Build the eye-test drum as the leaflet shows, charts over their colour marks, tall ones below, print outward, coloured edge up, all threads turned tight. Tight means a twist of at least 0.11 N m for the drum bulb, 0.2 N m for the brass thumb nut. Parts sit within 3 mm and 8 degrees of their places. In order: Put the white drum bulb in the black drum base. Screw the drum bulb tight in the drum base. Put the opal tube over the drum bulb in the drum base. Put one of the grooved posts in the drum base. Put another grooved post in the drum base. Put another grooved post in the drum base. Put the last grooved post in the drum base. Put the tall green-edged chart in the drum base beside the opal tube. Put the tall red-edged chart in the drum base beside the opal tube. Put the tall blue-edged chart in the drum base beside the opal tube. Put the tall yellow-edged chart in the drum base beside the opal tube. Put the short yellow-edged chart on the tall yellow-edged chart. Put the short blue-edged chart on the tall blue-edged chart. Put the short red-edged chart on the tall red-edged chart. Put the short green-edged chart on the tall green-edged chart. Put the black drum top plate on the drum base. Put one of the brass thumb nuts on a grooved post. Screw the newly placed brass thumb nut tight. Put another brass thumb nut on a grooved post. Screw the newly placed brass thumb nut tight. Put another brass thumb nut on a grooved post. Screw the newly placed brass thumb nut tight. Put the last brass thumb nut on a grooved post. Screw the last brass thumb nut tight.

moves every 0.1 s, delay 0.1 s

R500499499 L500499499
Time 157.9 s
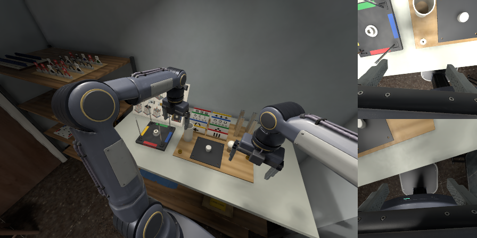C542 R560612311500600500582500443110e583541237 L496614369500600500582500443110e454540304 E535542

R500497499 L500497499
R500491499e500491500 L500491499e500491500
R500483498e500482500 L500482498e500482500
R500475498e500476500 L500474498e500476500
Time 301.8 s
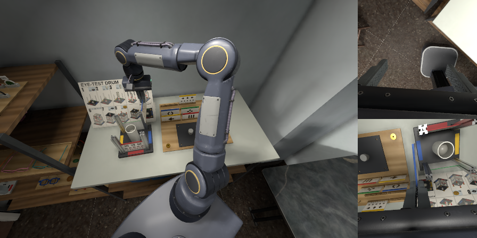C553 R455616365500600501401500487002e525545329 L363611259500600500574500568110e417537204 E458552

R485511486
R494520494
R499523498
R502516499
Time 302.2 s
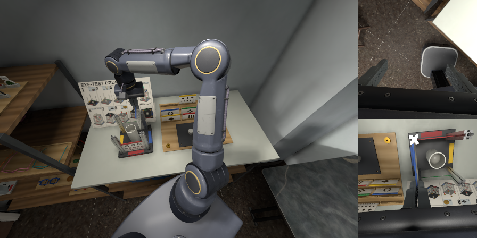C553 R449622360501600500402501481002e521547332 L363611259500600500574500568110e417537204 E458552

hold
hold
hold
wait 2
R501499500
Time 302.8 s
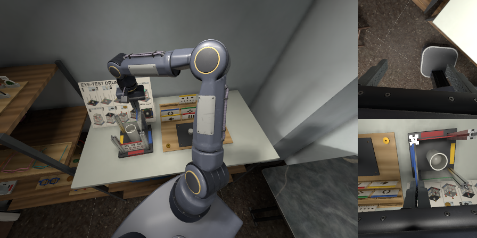C553 R449624360500600500402500482002e521547333 L363611259500600500574500568110e417537204 E458552

R501500500
R501500500
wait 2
R501500499
R501502500
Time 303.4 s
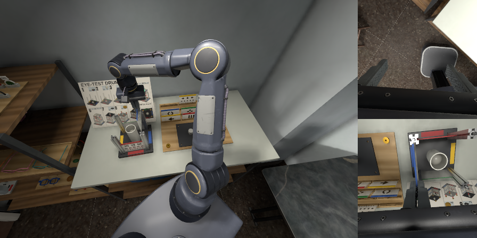C553 R449624360500600500402500482002e521548333 L363611259500600500574500568110e417537204 E458552

R501504500
R501505500
R501505499
R501505499
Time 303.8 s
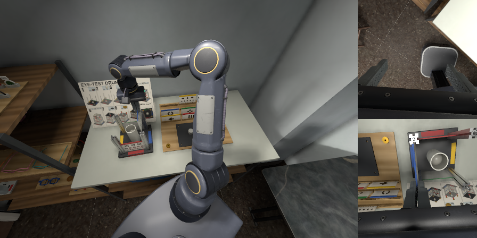C553 R449626360500600500402500482002e521548333 L363611259500600500574500568110e417537204 E458552

R501504499
R501504500
R501503500
R501501499
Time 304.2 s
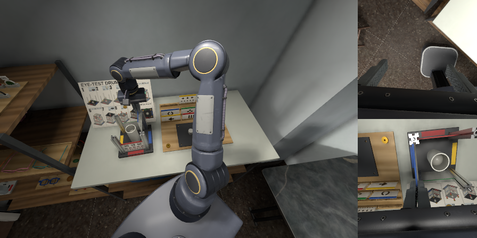C553 R449628360500600500402501482002e520548334 L363611259500600500574500568110e417537204 E458552

hold
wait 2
R501508499
R501518500
R501529500
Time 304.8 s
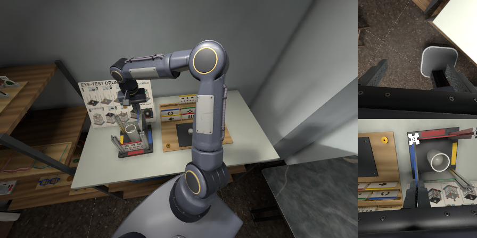C553 R449630360500600501402500482002e520549334 L363611259500600500574500568110e417537204 E458552

R501535499
R501540499
R501543499
R501544500
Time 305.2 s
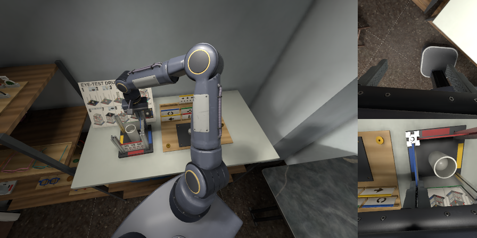C553 R449644360500600500402501482002e517552338 L363611259500600500574500568110e417537204 E458552

R501541500
R501536499
R501529499
R501520499
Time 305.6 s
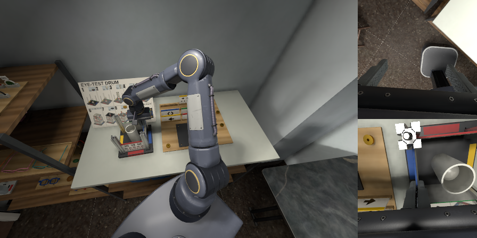C553 R450661360500600500402500482002e513559344 L363611259500600500574500568110e417537204 E458552

R501512499
R501505499
hold
hold
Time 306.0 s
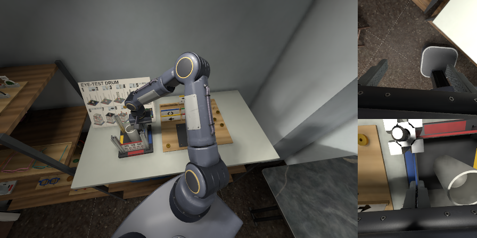C553 R450667360500600500402500482002e511561346 L363611259500600500574500568110e417537204 E458552

R501500499500500500524
hold
hold
hold
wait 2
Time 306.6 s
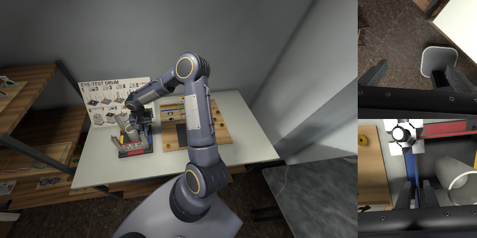C553 R450668360500600500402500482026e510561346 L363611259500600500574500568110e417537204 E458552

R500491500
R500477500
R501461500
R502451499
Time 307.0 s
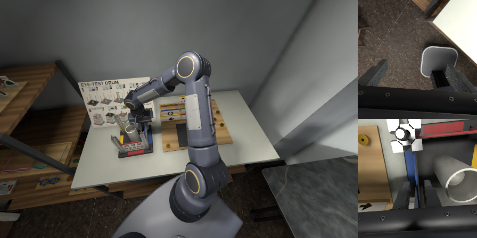C553 R450664360500600500402500482026e512560345 L363611259500600500574500568110e417537204 E458552

R504452503500501500500
R509459509500503500500
R519471519499508500500
R529481530499515500500
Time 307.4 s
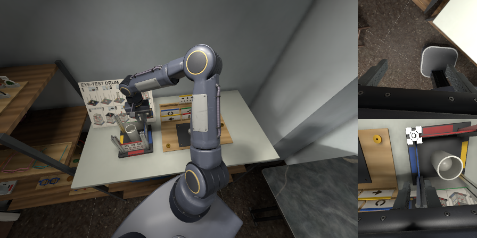C553 R451645362500600501401500483026e518552339 L363611259500600500574500568110e417537204 E458552

R538491540500523500500
R543501545500530500500
R545508548500534500500
R544513547500535500500
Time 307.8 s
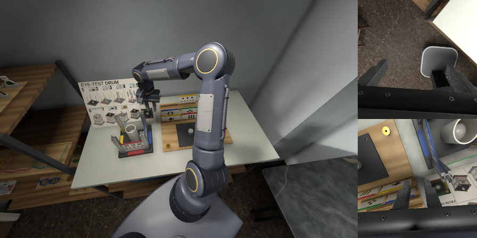C553 R465641377500600500401500514026e525551337 L363611259500600500574500568110e417537204 E458552

R546516547500536500500
R545517546501535500500
R544517546501534500500
R545518547500536500500
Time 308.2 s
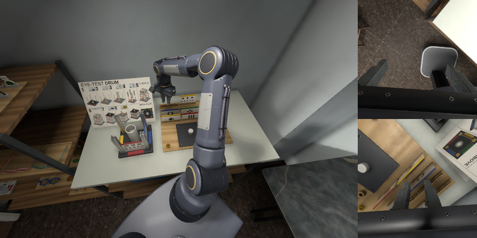C553 R483647396500600499419500559026e528555341 L363611259500600500574500568110e417537204 E458552

R544517546500535500500
R544518546501535499500
R543517546501532499500
R542517545501526500500
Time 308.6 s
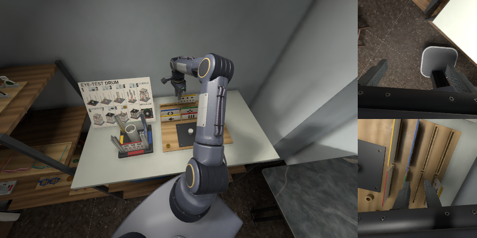C553 R501654416500600499458500591026e529565349 L363611259500600500574500568110e417537204 E458552

R536514538500517500500
R529511529500509500500
R519507518501503500500
R509503508
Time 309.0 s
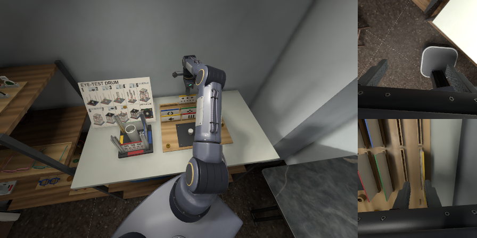C553 R516661432500600499485501599026e530580358 L363611259500600500574500568110e417537203 E458552

hold
hold
hold
hold
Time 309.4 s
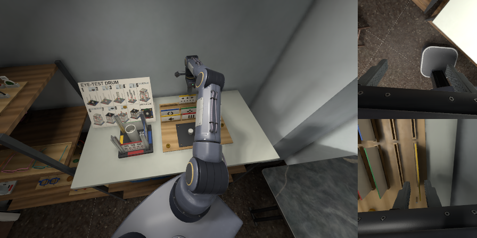C553 R518662434500600500485500599026e530583359 L363611259500600500574500568110e417537204 E458552

hold
R499498498
hold
hold
hold
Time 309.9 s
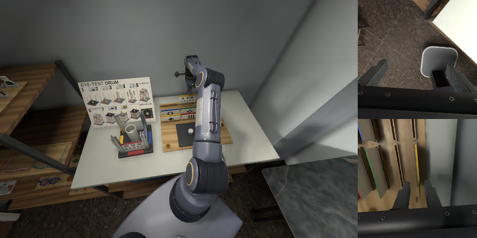C553 R518662434500600500485500599026e530583359 L363611259500600500574500568110e417537204 E458552

R500508499
R501516499
R501520499
R501517499500500500474
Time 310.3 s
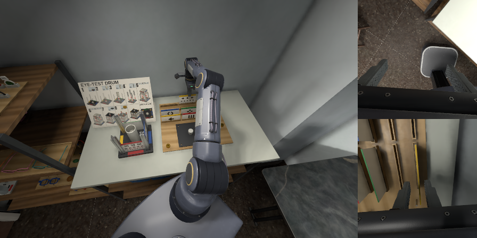C553 R518666434500600500485500599026e530584360 L363611259500600500574500568110e417537204 E458552

R500511498
hold
R500501498
hold
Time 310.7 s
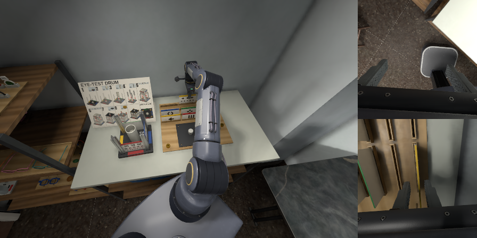C553 R518670434500600500485500599021e530587360 L363611259500600500574500568110e417537204 E458552

hold
hold
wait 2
R500484499
R500468499
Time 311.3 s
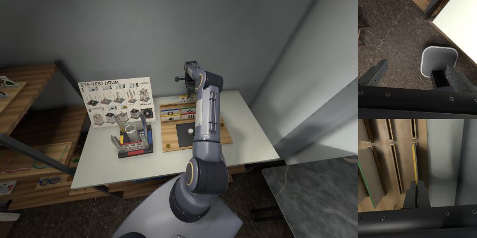C553 R518670434500600500485500599002e530587361 L363611259500600500574500568110e417537204 E458552

R500453499
R500449498
R500452499
R497459496500501500500
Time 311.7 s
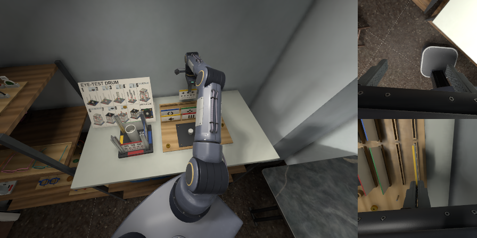C553 R518654434500600500485500599002e530580358 L363611259500600500574500568110e417537204 E458552

R480464482500506500500
R461467466500511500500e495461478
R452471458500516500500
R451476457500519500500
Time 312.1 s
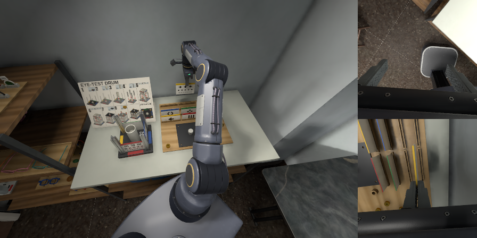C553 R510639428500600500493500600002e528569352 L363611259500600500574500568110e416537203 E458552

R451480457499523500500
R451483458499524500500
R451484458499524501500
R452484458500525501500
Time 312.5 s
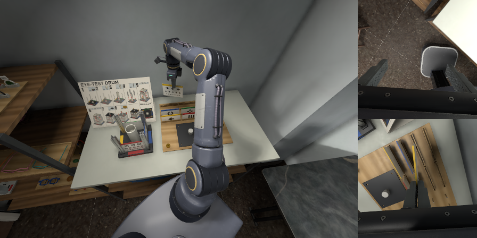C553 R490631411500600500523500597002e524555342 L363611259500600500574500568110e417537204 E458552

R451483457500525500500
R452484459499524500500
R451484458499525500500
R452484458500525501500
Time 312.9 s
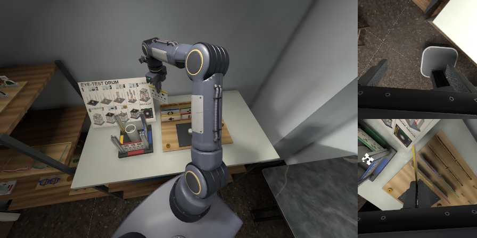C553 R470624394500600500555500584002e517549334 L363611259500600500574500568110e417537204 E458552

R452484458500525501500
R452484458500525501500
R452485458499524500500
R452484459500524500500
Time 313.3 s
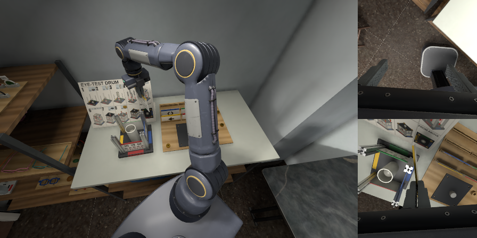C553 R450618377500600500581500559002e510545328 L363611259500600500574500568110e417537204 E458552

R452486459500523500500
R452488458500521501500
R455495460499517501500
R460502465500512501500
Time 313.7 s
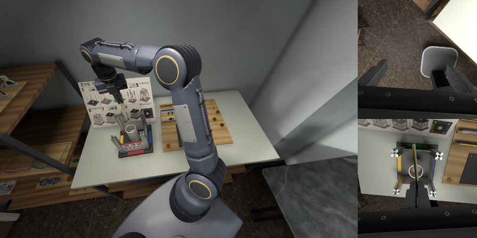C553 R430612360500600500595500530002e498545322 L363611259500600500574500568110e417537204 E458552

R471512475500506500500
R483520484500503500500
R493526493
R499527498
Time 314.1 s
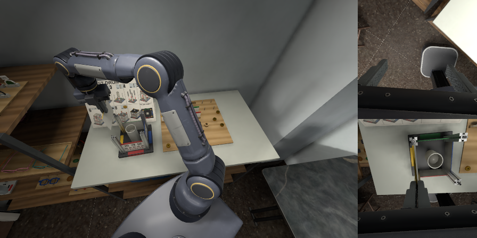C553 R417617349501600500598499519002e489547320 L363611259500600500574500568110e417537204 E458552

R502518500
hold
hold
hold
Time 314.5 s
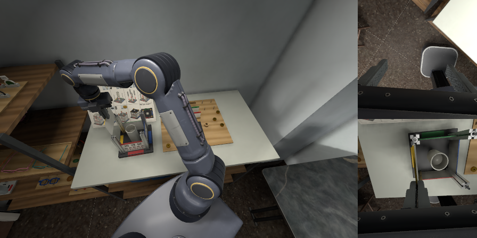C553 R416624348500600500598500518002e487548320 L363611259500600500574500568110e417537204 E458552

hold
hold
R502499501
R502500501
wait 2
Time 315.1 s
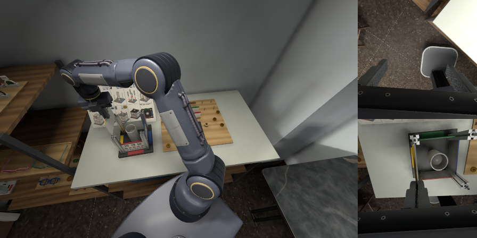C553 R416624349500600500598500519002e487548320 L363611259500600500574500568110e417537204 E458552

hold
R502500499
R502502499
R502504500
R501505500
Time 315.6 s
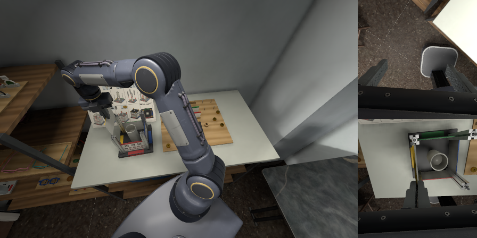C553 R416625349500600500598500519002e487548320 L363611259500600500574500568110e417537204 E458552

R501505500
R501504499
R502504500
R501504500
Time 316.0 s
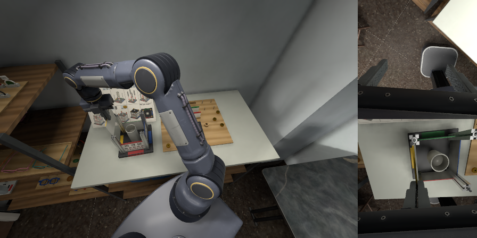C553 R416627349500600500598500519002e487549321 L363611259500600500574500568110e417537204 E458552

R501503500
hold
hold
hold
R501507499
